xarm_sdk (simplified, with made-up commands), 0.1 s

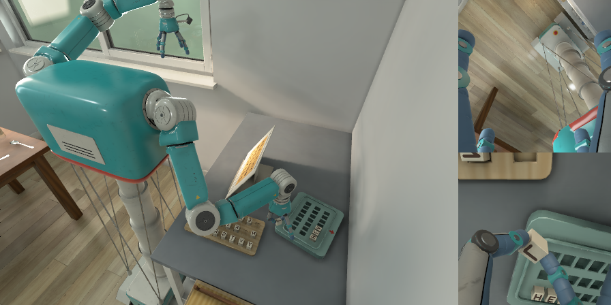R 101 -620 85, 1 -6 -100, 71 -70 4, 20, tips 0 -16 123, 92 0 111, 0 17 124, -92 0 111. L 418 -16 567, 0 0 -100, 0 -100 0, 126, tips 0 73 123, 73 0 123, 0 -73 123, -73 0 123. Base. Camera -476 -656 894, 70 30 -65, 39 -92 0
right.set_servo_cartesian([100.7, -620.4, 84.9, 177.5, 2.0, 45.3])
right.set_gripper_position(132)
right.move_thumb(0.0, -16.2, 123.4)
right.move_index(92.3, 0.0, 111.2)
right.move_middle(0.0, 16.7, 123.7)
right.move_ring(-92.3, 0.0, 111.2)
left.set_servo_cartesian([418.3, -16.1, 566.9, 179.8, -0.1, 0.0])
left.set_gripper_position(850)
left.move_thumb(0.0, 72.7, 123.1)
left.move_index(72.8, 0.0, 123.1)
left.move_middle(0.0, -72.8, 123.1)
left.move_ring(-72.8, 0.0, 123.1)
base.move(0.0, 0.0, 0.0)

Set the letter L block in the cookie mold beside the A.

right.set_servo_cartesian([115.2, -649.6, 85.0, 176.5, 2.3, 35.6])
right.set_gripper_position(33)
right.move_thumb(0.0, -14.3, 122.7)
right.move_middle(0.0, 14.0, 122.8)
right.move_ring(-92.8, 0.0, 111.2)
left.set_servo_cartesian([418.3, -16.2, 566.8, 179.9, -0.2, 0.0])
base.move(0.1, 0.0, 0.0)
